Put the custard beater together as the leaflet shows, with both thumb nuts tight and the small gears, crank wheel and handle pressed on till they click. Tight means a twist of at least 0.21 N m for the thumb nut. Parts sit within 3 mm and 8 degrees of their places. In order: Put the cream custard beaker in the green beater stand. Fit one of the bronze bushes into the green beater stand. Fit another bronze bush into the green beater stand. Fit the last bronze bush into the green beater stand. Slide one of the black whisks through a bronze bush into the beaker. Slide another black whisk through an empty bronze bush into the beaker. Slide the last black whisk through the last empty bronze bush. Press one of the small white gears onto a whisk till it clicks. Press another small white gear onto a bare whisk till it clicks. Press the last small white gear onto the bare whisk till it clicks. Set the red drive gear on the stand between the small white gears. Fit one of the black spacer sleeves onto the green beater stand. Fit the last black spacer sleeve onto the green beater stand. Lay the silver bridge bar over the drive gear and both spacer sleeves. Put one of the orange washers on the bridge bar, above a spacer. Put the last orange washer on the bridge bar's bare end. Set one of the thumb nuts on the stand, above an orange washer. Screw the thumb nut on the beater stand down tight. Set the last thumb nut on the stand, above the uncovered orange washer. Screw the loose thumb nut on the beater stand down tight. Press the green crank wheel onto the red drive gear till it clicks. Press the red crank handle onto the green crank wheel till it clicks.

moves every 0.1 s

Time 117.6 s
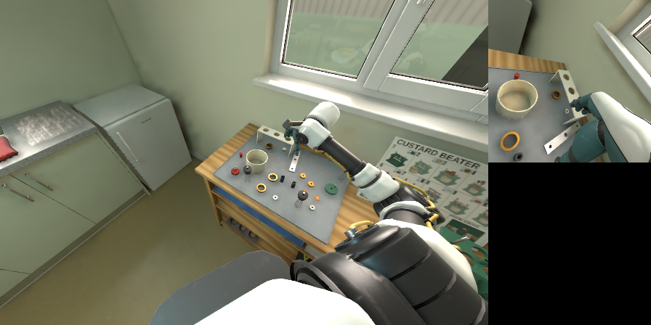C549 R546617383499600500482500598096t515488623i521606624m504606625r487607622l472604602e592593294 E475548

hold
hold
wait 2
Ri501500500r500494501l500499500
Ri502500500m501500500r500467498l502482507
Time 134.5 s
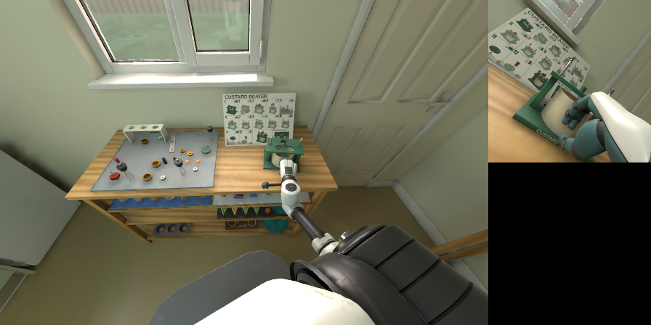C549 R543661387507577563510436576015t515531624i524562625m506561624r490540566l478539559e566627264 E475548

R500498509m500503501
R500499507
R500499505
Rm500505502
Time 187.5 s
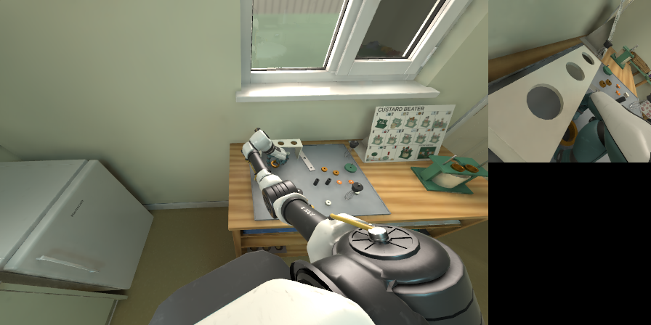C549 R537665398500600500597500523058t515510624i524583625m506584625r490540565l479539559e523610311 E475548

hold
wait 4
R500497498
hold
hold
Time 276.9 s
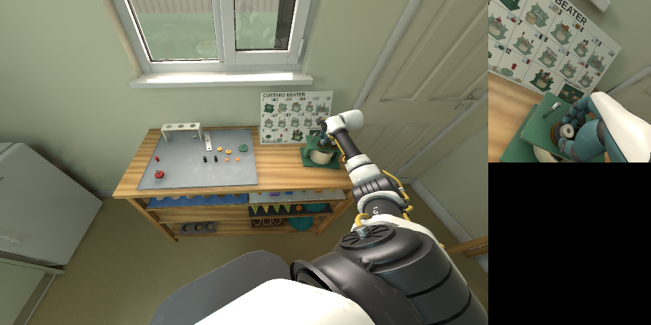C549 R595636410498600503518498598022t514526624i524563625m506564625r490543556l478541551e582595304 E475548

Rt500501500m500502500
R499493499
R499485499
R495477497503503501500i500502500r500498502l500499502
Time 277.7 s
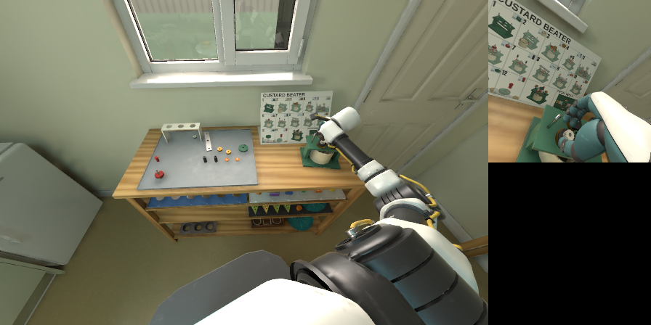C549 R585625406498598519533483593024t515527624i524566625m506567625r490541561l478539556e592592295 E475548

R461492483513512503500r500500502
R467499486512511503500r500500502l500501503
R476509490511509503500r500500502l500500501
R487513494508506502500r500500502l500500501
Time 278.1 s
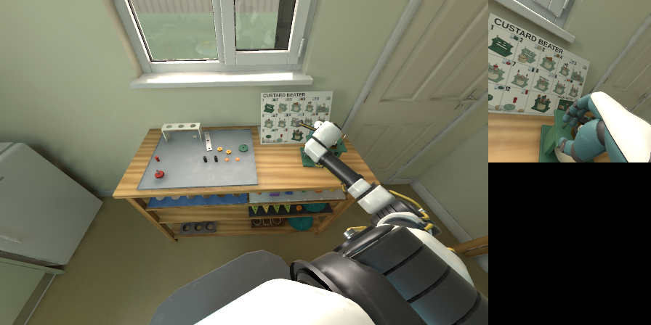C549 R573626401498594535546469583024t515527624i524567625m507567625r490541564l478539559e591599288 E475548

hold
Rr500499501
Rr500499501
hold
hold
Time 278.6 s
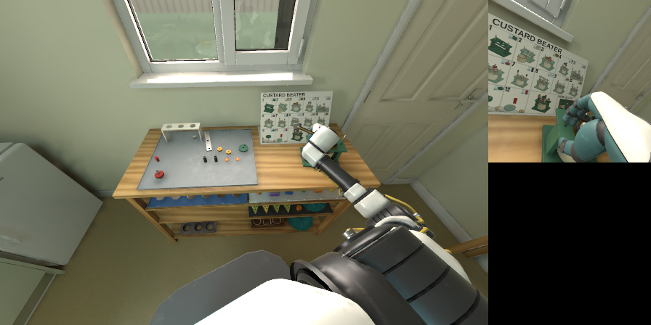C549 R573627401498593537548468582024t515527624i524567625m507567625r490540566l478539559e589602287 E475548

R498498499500501500500
B501501501
R499499500 B506505503
B513511506
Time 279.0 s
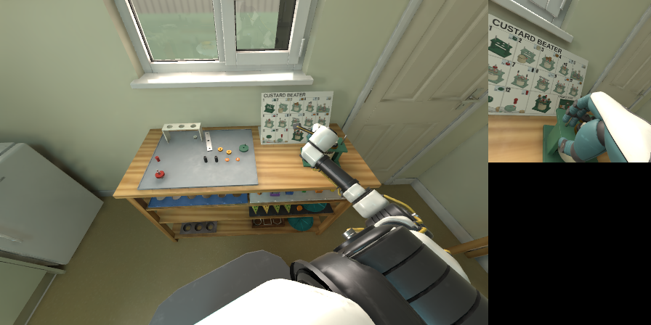C549 R572627401498593537548468581024t515527624i524567625m507567625r490540566l478539559e588603288 E475548

B520518509
B526524512
B531529514
B536533517
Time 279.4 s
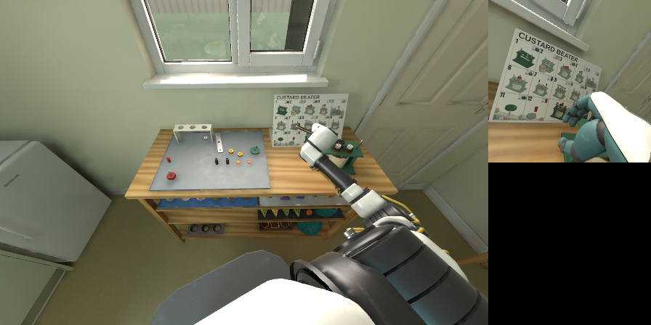C549 R572627401498593537548468582024t515527624i524567625m507567625r490540566l478539559e584604289 E475548

B541537519
B544541521
R498499501 B547543522
B549545523
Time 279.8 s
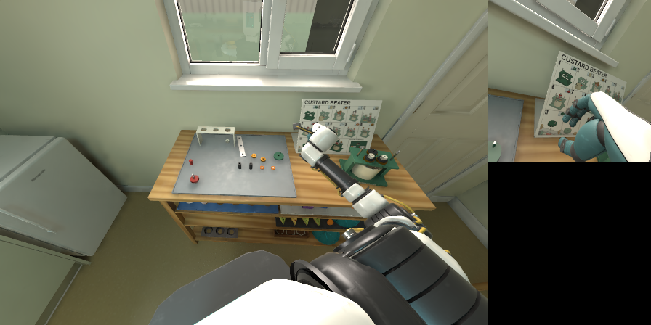C549 R572627401498593537548468582024t515527624i524567625m507567625r490540566l478539559e588603287 E475548

B550546523
B550547524
B548545523
B547544522
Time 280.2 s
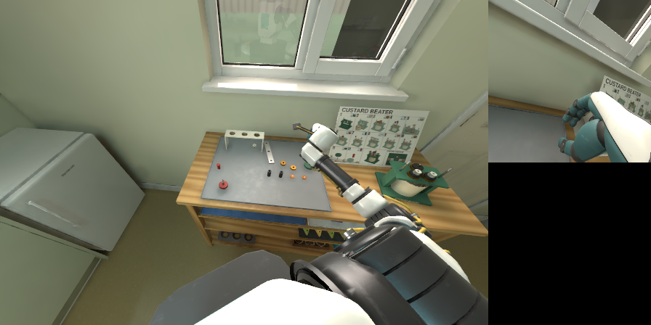C549 R573627401499593537548468582024t515527624i524567625m507567625r490540566l478539559e589603287 E475548

B545541521
B541538519
B537534517
B532528515
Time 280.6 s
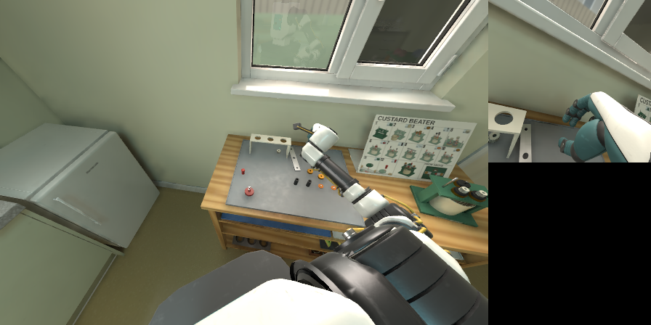C549 R573627401499593537548468582024t515527624i524567625m507567625r490540566l478539559e587603288 E475548

B527524513
B520518509
B514513506
B507506503
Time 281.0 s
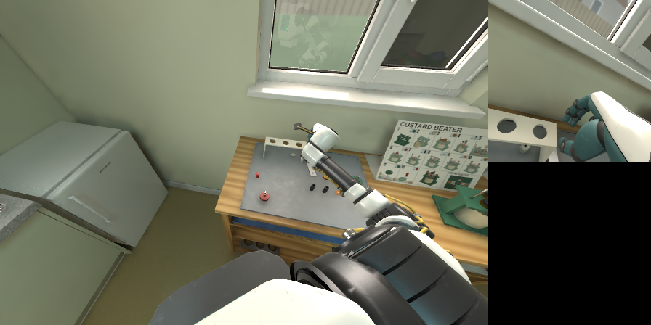C549 R574627401499593537548468582024t515527624i524567625m507567625r490540566l478539559e591602286 E475548

hold
hold
hold
hold
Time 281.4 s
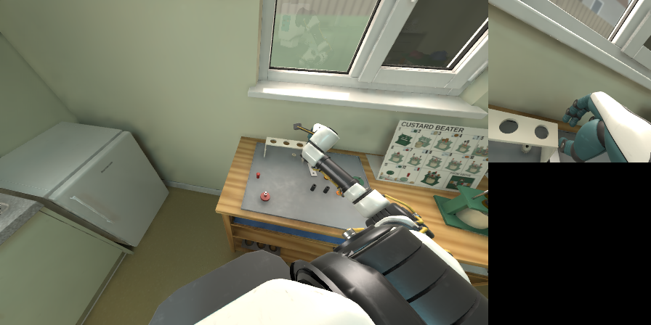C549 R573627401498593537548468582024t515527624i524567625m507567625r490540566l478539559e588603287 E475548

hold
R498498500t501500500i500501500
Rt518508500i501515501m500506502r500500502
R500499499t541525491i502539497m500528505r499501521l500499507
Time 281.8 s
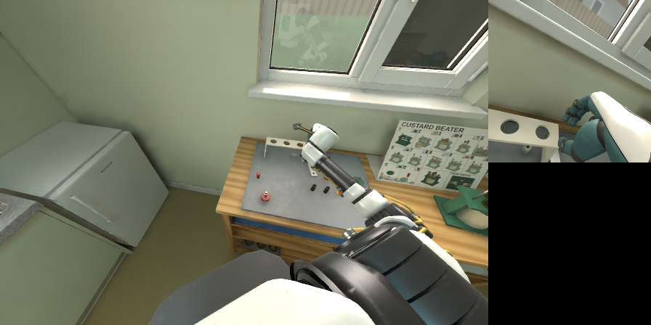C549 R573627401499593537548468582026t519528625i524570626m507568626r490540566l478539559e589603287 E475548

Rt549544476i502561483m499561495r495531550l496510532
Rt533556461i501558473m498571480r493584543l486548543
Rt505554457i500533480m498554474r493601509l481580519
Rt488536470i500513489r497569486l482569496
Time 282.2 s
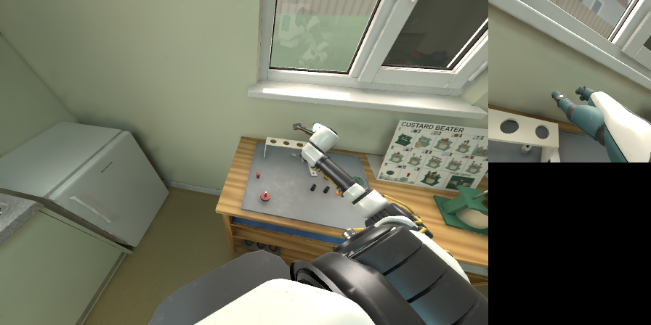C549 R573627401498593537548468582038t571586587i526637604m505643612r483615618l465582605e589603287 E475548

Rt495512488i500504496r500524485l492534486
Rt497500502i501498502m499491508r501500499l499508494
Rt496490513i502487511m500441522r502467516l503491507
Rt485485517i502480515m500398496r505417505l510451513
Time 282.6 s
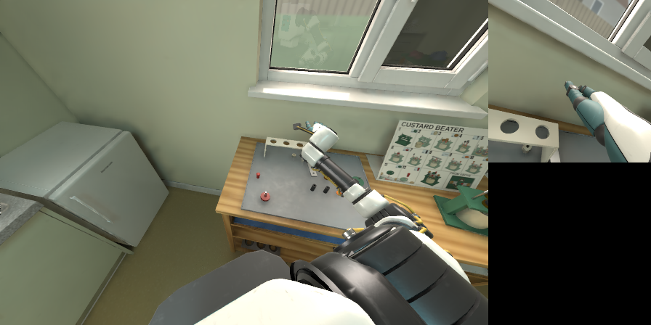C549 R573627401498593537548468582021t561598580i527635605m504633618r484630610l459616592e589603287 E475548

Rt475482515i502477515m501406453r507405463l517423487
Rt477488508i501484509m496450439r505437439l516435458
Rt486492504i500490505m499489465l512471453
Rt495497499i500495502m502499491l504497474
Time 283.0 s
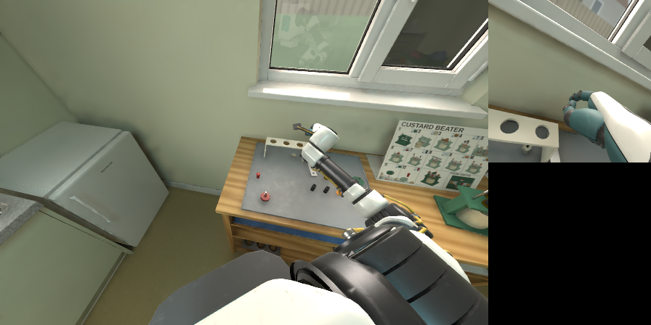C549 R573627401498593537548468582000t534581595i529612620m505539568r490537563l478537563e589603287 E475548

Rt499497500m501501496r500501495
R498500498l501500497
R494508493501501500500t500499500
R490517487502501500500
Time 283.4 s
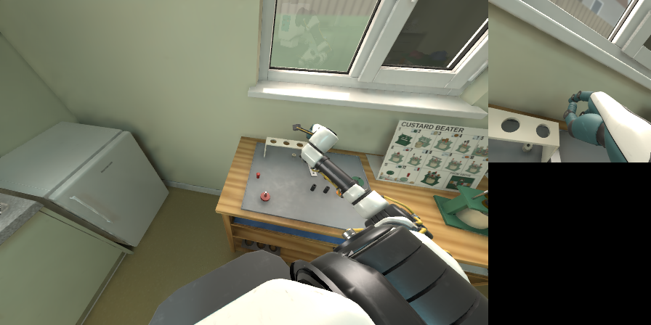C549 R572629400499593537549468581000t533578595i529610621m506540565r490538559l478537555e588604286 E475548

R485527481503502500500
R481533477503503501500
R479539475503503501500
R480542475504503500500
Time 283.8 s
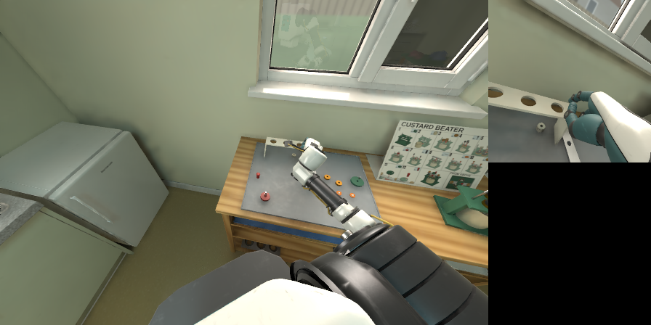C549 R566640393499591541552465578000t533578594i529610621m506540564r490538558l478537554e582615277 E475548

R483544479504503500500
R487543484503503501500
R492538491503502501500
R496532496502502500500
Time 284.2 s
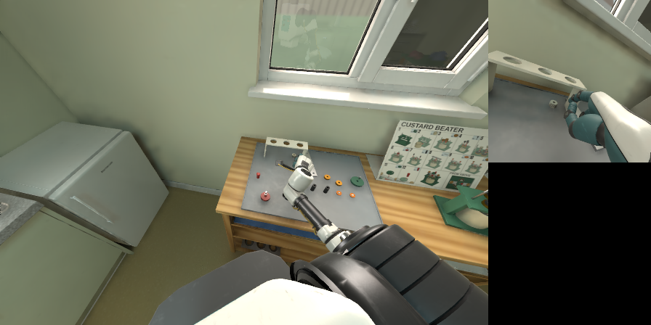C549 R560660385501589546555462574000t533578594i529610621m506540564r490538558l478537554e571624268 E475548

R498524499502501500500
R499516499
R499508499
hold
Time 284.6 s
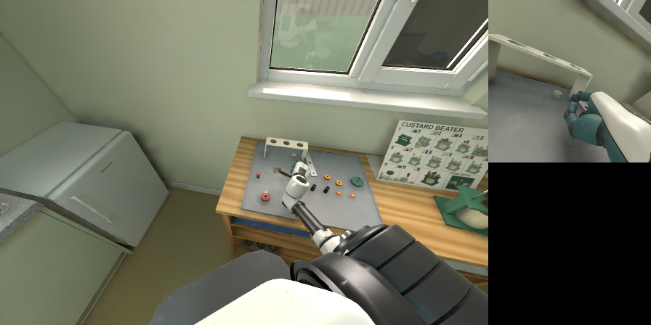C549 R560668384501588547556460573000t533578594i529610621m506540564r490538558l478537554e567626267 E475548

hold
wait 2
R500498500
R500498501
R500498501
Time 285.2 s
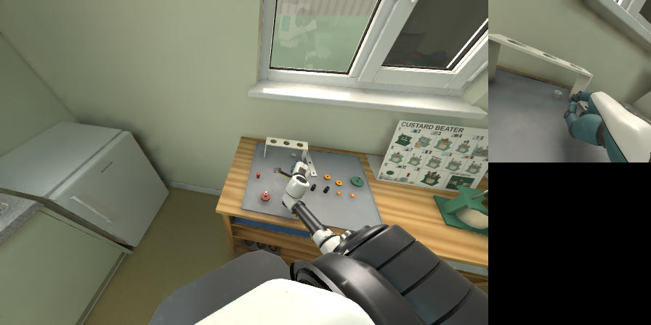C549 R560668385501588547556460573000t533578594i529610621m506540564r490538558l478537554e567626267 E475548

hold
hold
R499499501
R500499507
R500500515
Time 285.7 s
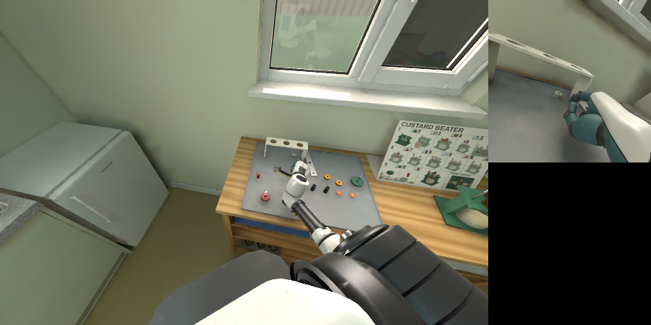C549 R560668387501588547556460573000t533578594i529610621m506540564r490538558l478537554e566626268 E475548

R500500520
R500501521
R500501520
R500500519
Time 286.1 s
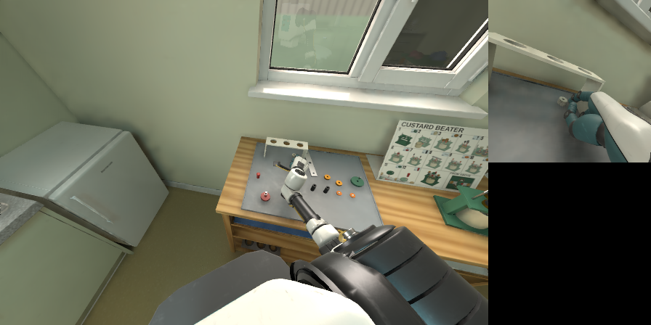C549 R561669396501588547556460573000t533578594i529610621m506540564r490538558l478537554e562626275 E475548

R500500518
R500500517
R499500516
R499499514
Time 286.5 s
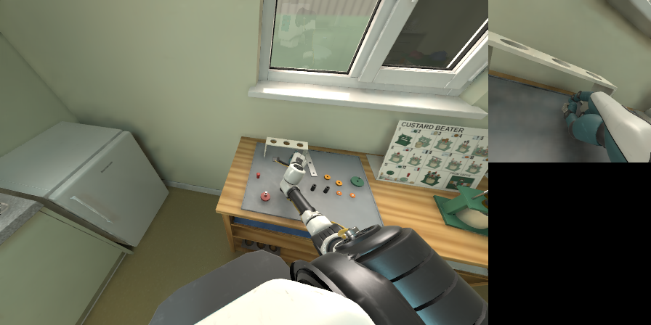C549 R561670403501588547556460573000t533578594i529610621m506540564r490538558l478537554e558625283 E475548

R499500512
R500500511500501500500
R500502508
R500504504
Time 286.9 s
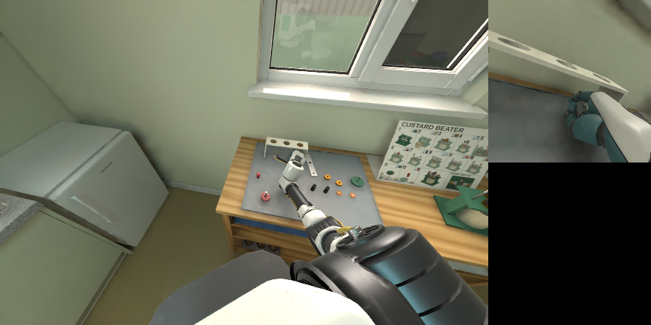C549 R561672407501588547557461572000t533578594i529610621m506540564r490538558l478537554e555624288 E475548

R500505500
R499504500
R499503499
R499501499
